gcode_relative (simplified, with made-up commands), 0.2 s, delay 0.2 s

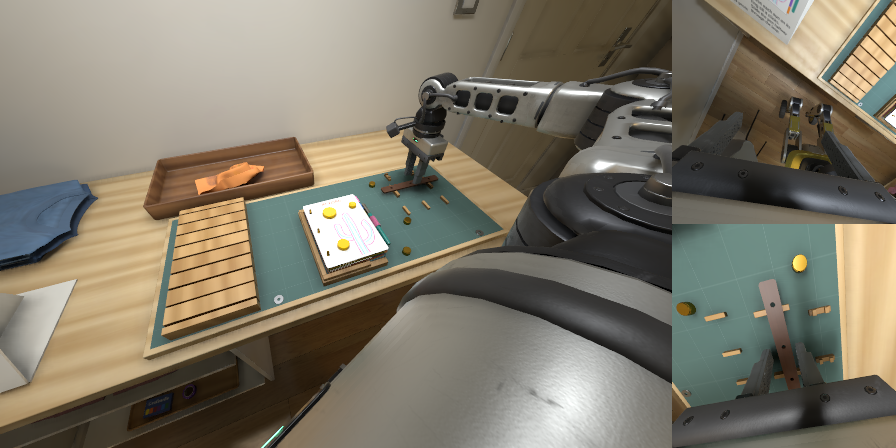R 349 -558 61, 0 0 -100, 93 -36 0, 33. L 298 248 364, 0 0 -100, 0 -100 0, 110. Base. Head -41 48. Camera 99 -52 428, 51 -45 -74, -66 -75 0

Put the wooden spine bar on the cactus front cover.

T1 G91 G1 X-0.4 Y-0.4 Z-11.0
